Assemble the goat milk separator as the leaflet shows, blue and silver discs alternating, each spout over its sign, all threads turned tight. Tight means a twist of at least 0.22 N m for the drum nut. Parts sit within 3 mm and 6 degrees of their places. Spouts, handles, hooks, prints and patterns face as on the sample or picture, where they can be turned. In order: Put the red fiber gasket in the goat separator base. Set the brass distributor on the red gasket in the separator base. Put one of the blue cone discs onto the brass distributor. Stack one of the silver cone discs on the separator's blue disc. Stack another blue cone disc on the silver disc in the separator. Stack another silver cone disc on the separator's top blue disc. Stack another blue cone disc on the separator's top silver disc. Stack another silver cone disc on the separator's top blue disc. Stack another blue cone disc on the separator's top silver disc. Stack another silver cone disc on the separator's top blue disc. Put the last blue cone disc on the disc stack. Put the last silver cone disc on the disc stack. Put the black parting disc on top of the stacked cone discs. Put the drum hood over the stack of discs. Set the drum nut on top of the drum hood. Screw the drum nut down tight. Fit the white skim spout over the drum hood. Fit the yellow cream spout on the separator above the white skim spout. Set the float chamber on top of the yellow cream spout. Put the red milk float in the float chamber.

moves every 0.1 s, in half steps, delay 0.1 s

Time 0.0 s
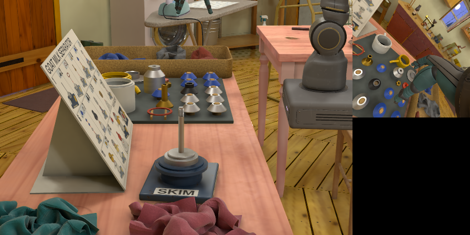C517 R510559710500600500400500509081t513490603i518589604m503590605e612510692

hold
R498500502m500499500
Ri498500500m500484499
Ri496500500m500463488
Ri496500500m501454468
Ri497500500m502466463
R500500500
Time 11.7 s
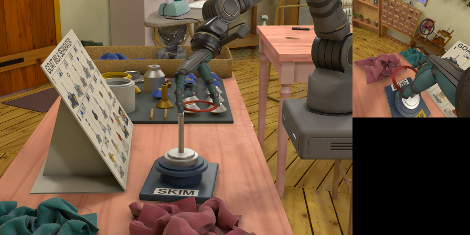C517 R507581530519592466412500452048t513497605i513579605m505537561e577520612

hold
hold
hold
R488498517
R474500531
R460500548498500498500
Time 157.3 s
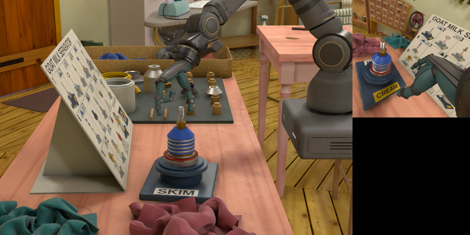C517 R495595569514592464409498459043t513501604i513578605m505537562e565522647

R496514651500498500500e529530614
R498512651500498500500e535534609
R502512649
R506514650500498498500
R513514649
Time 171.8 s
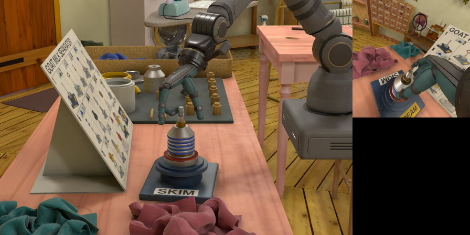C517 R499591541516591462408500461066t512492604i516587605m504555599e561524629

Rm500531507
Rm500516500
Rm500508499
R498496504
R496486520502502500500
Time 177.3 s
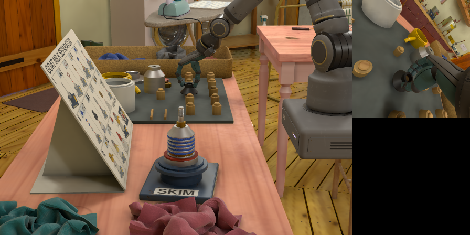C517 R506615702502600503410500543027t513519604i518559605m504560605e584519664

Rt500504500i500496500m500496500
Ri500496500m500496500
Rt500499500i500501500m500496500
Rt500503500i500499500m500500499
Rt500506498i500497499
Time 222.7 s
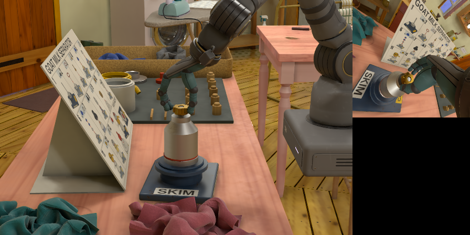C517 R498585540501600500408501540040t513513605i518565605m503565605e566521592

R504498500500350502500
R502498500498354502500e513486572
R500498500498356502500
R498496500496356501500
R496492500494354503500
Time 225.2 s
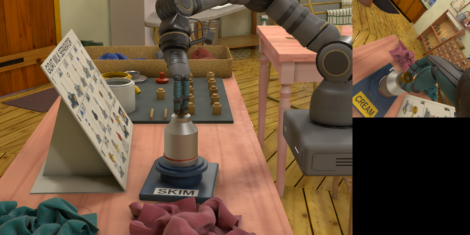C517 R499585540500600501482501402027t512517604i518557605m503557605e553530624

R498504498498650500500t502512498i499496499
R496502500498646500500t502511498i500496499m501498499
R496498500498644502500t502511498
R494494501498644504500
R494492501498646504500
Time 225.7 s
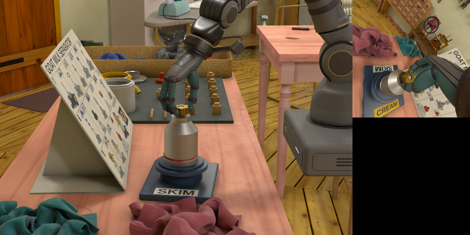C517 R499586540503600501408503461026t511519604i518557605m503558604e574514605

R494494501499650506500
R494494503501652506500e445540427
R494494503503654504500
R493496505503654504500
R495496505504654502500
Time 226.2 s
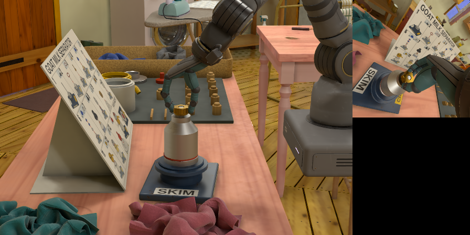C517 R499586540502600498413502549026t511518604i518556605m504557605e569519594

R499496506504638500500t502507499i500498500
R499498506504600500500t501502500i500501500m500499500
R501498504504558500500t501500500i500502500m500501500
Rt501500500i500503500m500502500
R502498502t501500500i500503500m500503500
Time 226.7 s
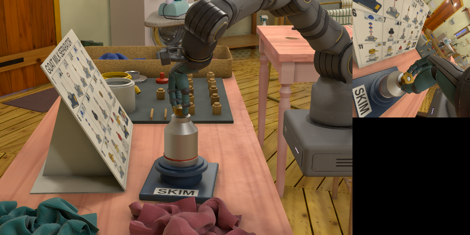C517 R499585540500600499469501595031t510514605i518557605m504558605e558534579

Rt501499500i500503500m500503500
Rt502498499i500506500m500505500
R500500502t503498499
Ri500504501
Rt501500500m500502500
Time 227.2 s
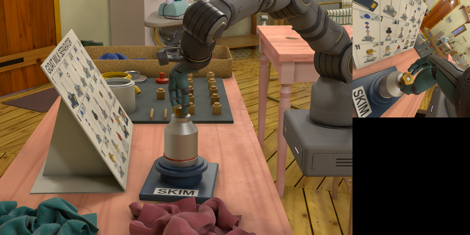C517 R499585540500600500470500596040t513512604i518565606m503565605e558534578

Rt500501500
hold
R500500502
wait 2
R500500500500454500500
R498498500500408500500
R500496500500368500500
R502496500500354500500e565414595
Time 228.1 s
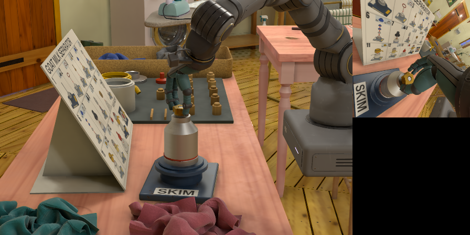C517 R498585540500600499438501579040t513513604i518565606m503565605e562526585

R502498498500348500500
R504500499500346502500
R504500499500348502500
R504500499500350502500
R502500500500356502500
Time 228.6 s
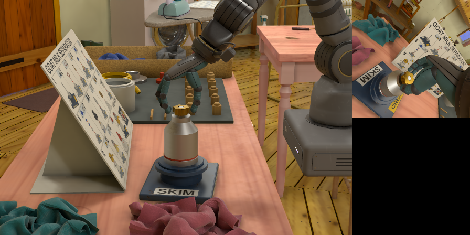C517 R499586540502600501401502487040t513513604i518565606m503565605e574515601

R500498500498360502500e470508579
R498496500496360501500
R496492500494356501500
R496486501494352501500
R498486504492348499500
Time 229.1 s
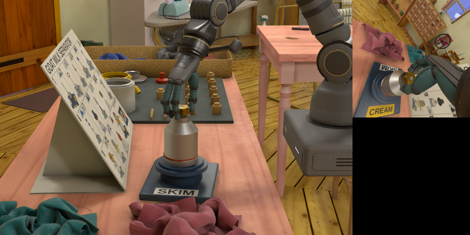C517 R500586539500600503455503411040t513513604i518565606m503565605e561522618

R497490506494346499500
R499496506496344498500i500498500
R499502506496344498500t500505501i500494500m500496501
R501504506498346498500i500494500
R501506506498374498500t500500501i500494499m500495500
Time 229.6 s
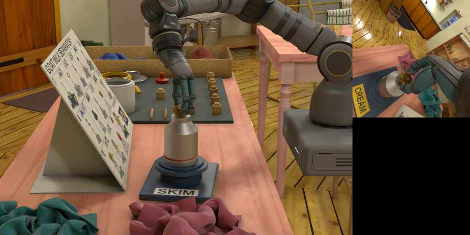C517 R500585539499600500545501411035t513514605i518561606m503563605e543541619

R503504504500420498500t500498500i500497500m500494500
R503502504502460498500t500505499i499496499m500498499
Rt500510498i499494499m500498499
Rt501513498i500492498m500499499
R500500502500500500500
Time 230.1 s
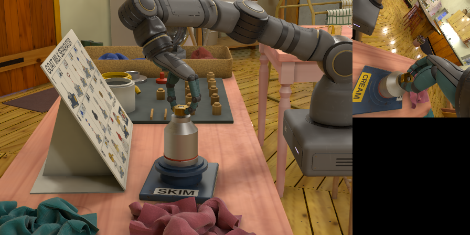C517 R500585540500600500580500440026t513519604i517557605m504558605e537551602

R500498500500530500500t501510498i500491498m500497499
R500498500500574500500e512464594
R500498500500616500500
R500498500498640500500
R500498500498650500500
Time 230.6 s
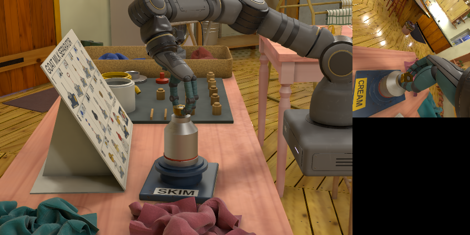C517 R500585539499600501543501410025t512520604i518557605m504557604e541544617

R498498500496652498500
R498500500496654498500
R498502502498654500500
R498502502500652500500t503511498m500498500
R498500504498648502500
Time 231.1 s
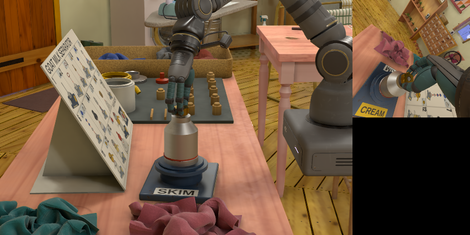C517 R499586539501600502454502411025t511519604i518556605m503557604e558524621

R498498504498644502500t505510498
R497496506498644504500
R497494506498648504500
R497494506499652506500e474522434
R498496504501654506500
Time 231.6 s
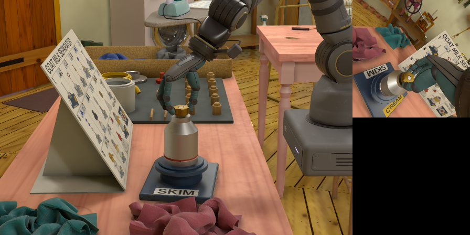C517 R499586540503600500401503489025t512521604i518557606m503558605e575514602

R498496504501654504500
R500496504501656504500
R500496504504656502500
R501498504504640502500t502506499i499495499m500498499
R504498502504600500500t501502500i500499500m500500499
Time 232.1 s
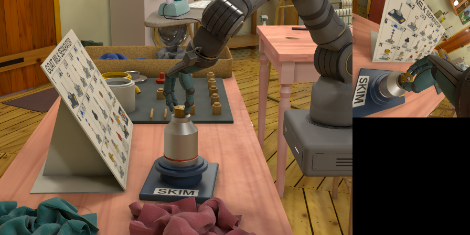C517 R498586540501600499447501585025t512519604i518556605m503557605e561528583

R504498502502558500500t501500500i500501500m500501500
Rt501499500i500502500m500502500
Rt501498500i500502500m500503501
R500498502t501498500i500503500m500503500
Rt501495500i500507500m500506500
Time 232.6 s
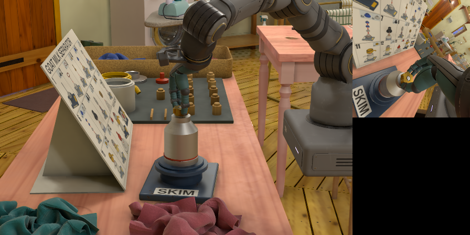C517 R499585540500600500470500595030t512517604i518559606m503560605e558534578

hold
Rt500497500m500503500
R500498502500484500500t500499500
R498498500500446500500
R498498500500408500500t500501500
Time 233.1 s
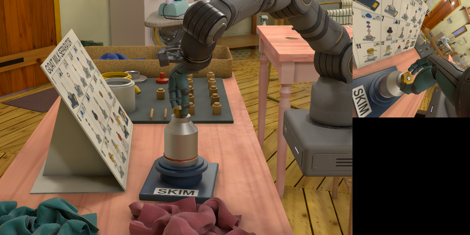C517 R499586540500600500463500593040t513513604i518565606m503565605e559532579

R500498500500380502500e553420579
R500498500500366502500
R502498498500362502500
R502498498500360500500
R504498499500362500500
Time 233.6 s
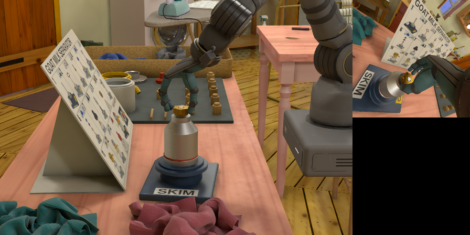C517 R498586540500600500405500532039t513513604i518565606m503565605e570518595

R504498500500362500500
R502498500498364502500
R500498500498366502500
R498498500498366502500e449518584
R496496501496364501500
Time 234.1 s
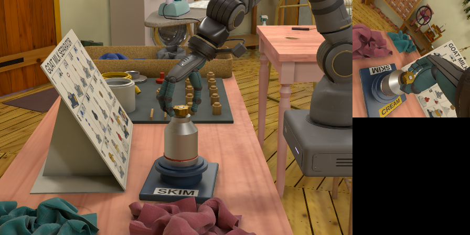C517 R500587539502600502418503443039t513514604i518565606m503565605e573515607

R496490501494362501500
R496486503492362501500
R498486504492362499500
R497492506494362499500
R499498506496360500500
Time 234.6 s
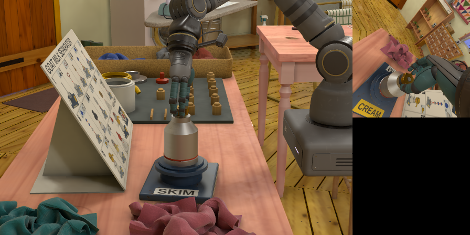C517 R500585539500600501496501400039t513513604i518565606m503565605e551532623

R499500506498360500500i500495500m500496500
R501502504500360498500i500494500m500495500
R501504504500372498500i500494500m500495500
R503504504500410498500i500495500m500495500
R503504504t500503500i500497499m500499500
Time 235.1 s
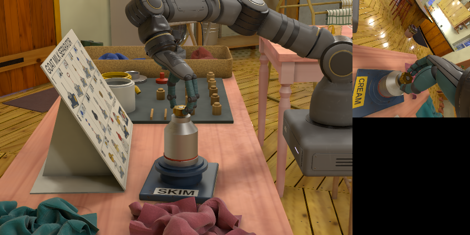C517 R500585540499600499571500429034t513514604i518560606m503560605e539547609

Rt500508499i500495498
Ri500496499
Rt500506500i500498500m500499500
R500498500500514500500i500498500
R500498498500554500500t501507499i500497499
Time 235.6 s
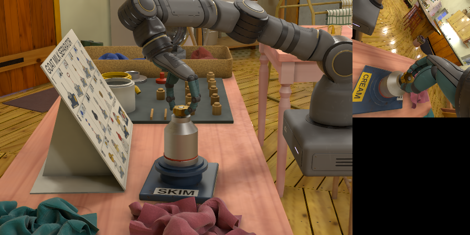C517 R500586540500600500580500440029t512516605i518556605m503559605e537551602

R500498498500600500500t501508498i500496499m500499499e524446614
R500498498500632500500
R500498498498646498500t500505499i499498500
R500498498498650498500
R498500498496652500500t500506499i499497499
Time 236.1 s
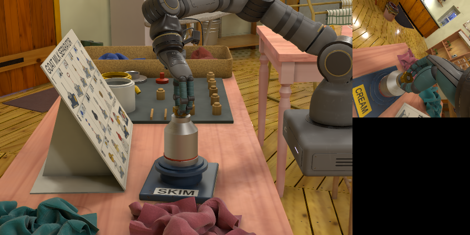C517 R500585540499600501522501402028t513516604i518556605m503558604e543541619

R498502498498654500500t500508499i500496499
R496504500498652500500t501509499i500496499m500499500
R496502501498648500500t502510499i500495499
R494498503498644502500t502510499m500498500
R493492505498644504500t500502500i499498500
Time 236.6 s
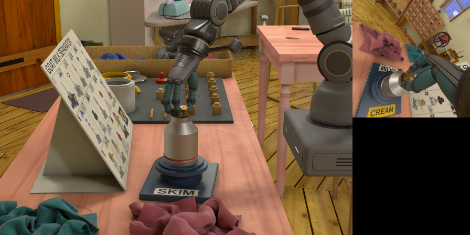C517 R500587539502600502422503438022t514522604i518554605m503557604e571515608

R493490507498646504500t500506499i499495499m500497500
R493490507499650506500t500507498i499493498
R493492509501652506500i499492498m500496499
R495492509501654504500t499506499m501495499
R497494510501654504500t498506499e426566416
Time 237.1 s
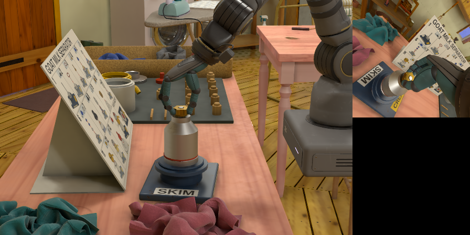C517 R499586539502600499405502531021t515522604i518554605m503556605e571518594

R499494510504656502500t497505499i499494499m500498500
R503496510504650500500t498504499i499496499m500499500
R505496509504616499500t500502500i500499500m500500499
R507498507502574498500t501501500i500501500m500501500
Rt501500500i500502500m500502500
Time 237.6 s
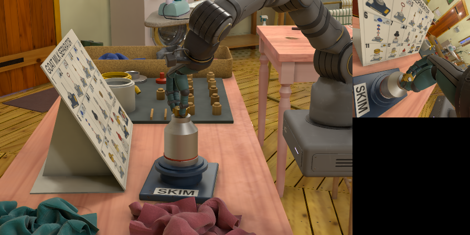C517 R498586540500600499465500594023t515519605i518554605m503555605e559533579

R506498503t500499499i500503499m500503500
Ri500503500m500503500
R504500500500502498500t498496500i500507500m500506500
Rt497493500i499510500m500507500
R502500500500500500500t496493500i499508500
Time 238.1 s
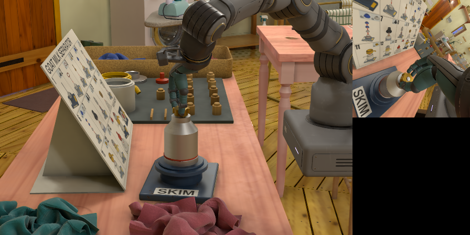C517 R499585540500600500471500596035t515515605i518562605m503562605e558534578

R500500502t497496500i499503500
Rt499501500
hold
R500500502500494500500
R498500502500458500500
R498498500500414500500
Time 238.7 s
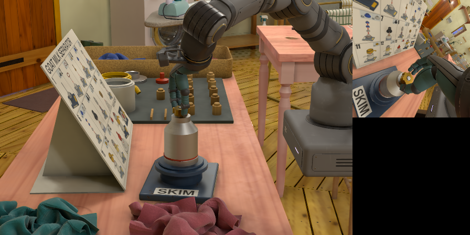C517 R499586540500600500466500594039t513513604i517565605m503565605e558533579

R498496500500374500500
R500496500500356500500
R502498498500348500500
R504500499500346500500
R504500499500350502500
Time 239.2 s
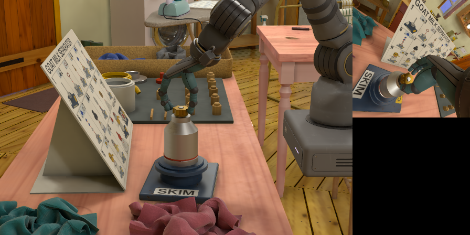C517 R498586540501600500405501530039t513513604i517565605m503565605e571518594

R504500499498354502500
R502498500498358502500e512484566
R500498500498362502500
R498496502498362502500
R498494500496358501500
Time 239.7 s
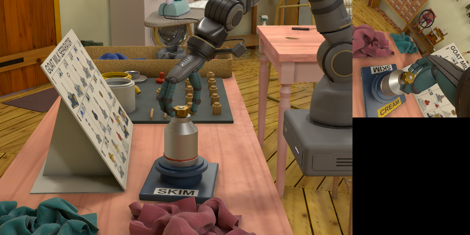C517 R500587539501600503421503438039t513513604i517565605m503565605e573515608

R498488500494352501500e371590611
R498486502492348499500
R495488505492346499500
R497494508494346497500
R499500508496346498500t500505500i500495500m500495500
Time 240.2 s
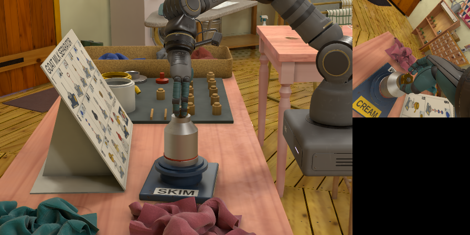C517 R500585539499600501501501400039t513513604i517565605m503565605e553529622

R501502506498346498500
R501504506498366498500t500502500i500495500m500495500
R501506504500410498500t499499500i500495500m500495500
R504506502500452498500t499504500i500499500m501500500
Rt499508498i500497499m500500499
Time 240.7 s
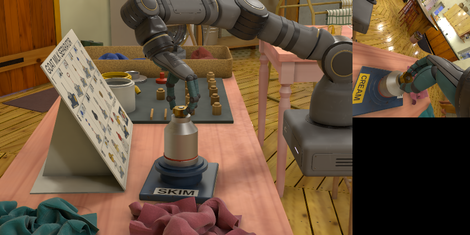C517 R500586540499600499577500436031t514515605i517558605m503558605e538549605

R502500502t500510498i500497499
Rt500511498i500497499m500499499
R502498500500522500500i500497499m500498499
R502498498500566500500t500511498i500496499m500496500
R500498498500608498500e532436617
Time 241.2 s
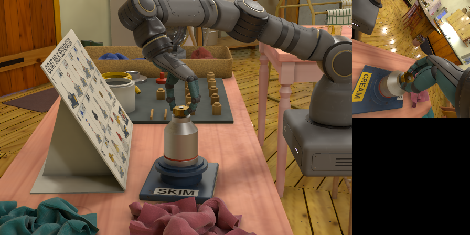C517 R500586540499600500574500432027t513517604i518556604m503558604e538549605

R500498496500636498500t501509499i500497500m500498501
R500498496498648498500t501507499i500498500m501500500
R500498498498652500500t501508499
R500500498498654500500t501510498i499497499m500499499
R498502498498654500500t501512498
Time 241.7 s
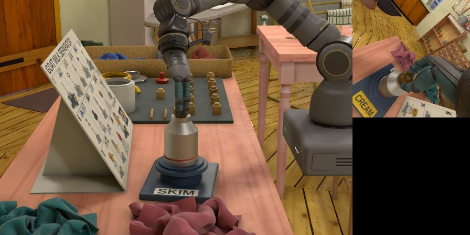C517 R500586540500600501497501400028t513516605i518556605m504558605e549534621

R498504500498650500500t502512498
R496502501498644502500
R496498501498640502500t504511498i500497499
R496494501498638504500i500496499m500497500
R494492501498638504500i500495499
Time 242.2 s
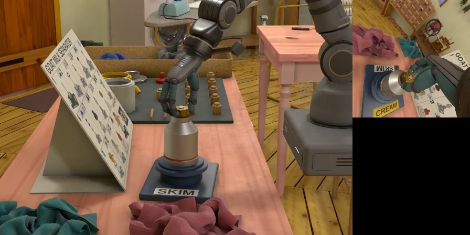C517 R500587540503600501410503456027t512519604i517557605m503559605e575514604

R494494503499642506500
R494494503501648506500e454534434
R494494503503652504500
R493494505503654504500
R495496505504656502500
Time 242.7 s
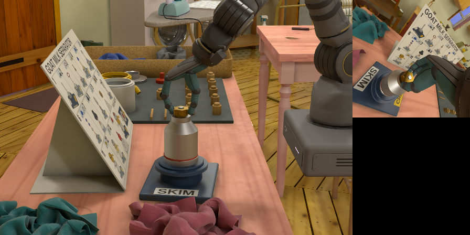C517 R499586540501600498414502550027t514518604i518556605m503558605e568520591

R499496506504650502500t500509498i500496499m501499499
R501496506504616500500t500504500i500499500m500500499
R501496504504574500500t501500500i500501500m500501500
Rt502500500i500502500m500501500
R502498502502516500500t502500500i500503500m500502501
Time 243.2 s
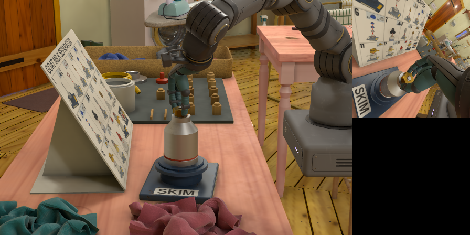C517 R499586540500600499467501594030t512515605i518556605m503558605e559532579

Rt501499499i500504500m500503500
Rt501497499i500505500m500505500
hold
hold
R500498502500454498500t500501500i500502500m500502500
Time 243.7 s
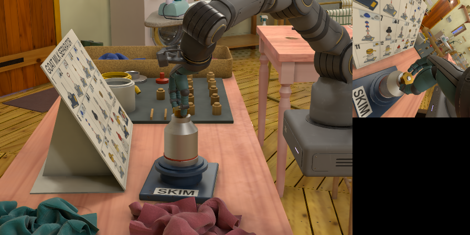C517 R499586540499600500471500596039t514512604i518562605m503564605e558534577

R498498500500410500500
R498498500500372500500t499501500i500502500
R500498500500356500500
R502498498500352500500
R504498499500350500500
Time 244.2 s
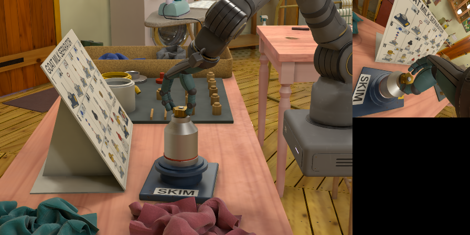C517 R498586540501600500413501550039t513513604i518565605m503565605e568520590

R504498499500352502500t500500501i500500501
R504500499498354502500
R502500500498360502500e514484566
R500498500498366502500t500501500
R498496502498366502500
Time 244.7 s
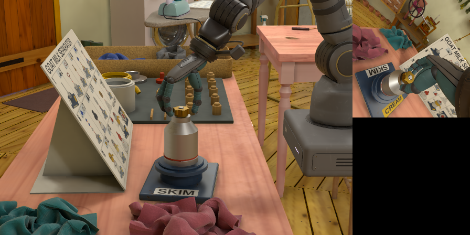C517 R500587539502600502410502456039t513513605i518565606m503565605e575514604

R498494500496362501500
R498490500494356501500
R498488502492352501500
R498488504492350499500
R497492506494350497500i500499500
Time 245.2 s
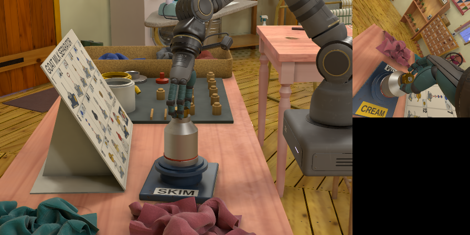C517 R500586539499600502485502401039t513514605i518565606m503565605e555527620

R499498506496350498500t500505500i500494500m500495500
R499502506498350498500
R501504506498378498500t499500500i500494500m500495500
R502506502500422498500i500494500m500495500
R504504502500462498500i500493500m500495500
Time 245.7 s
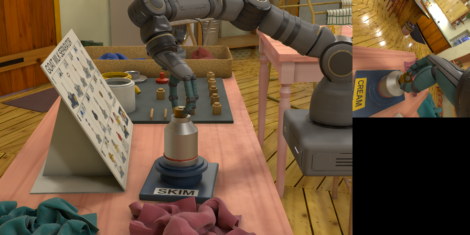C517 R500586540500600499565500424031t513515605i518558606m503560605e540545611

Ri500498500m500495500
Rm500498500
Rt500507499i500494498
Rt501515498i500489497m500497499
Rt502520495i499485495m501494497
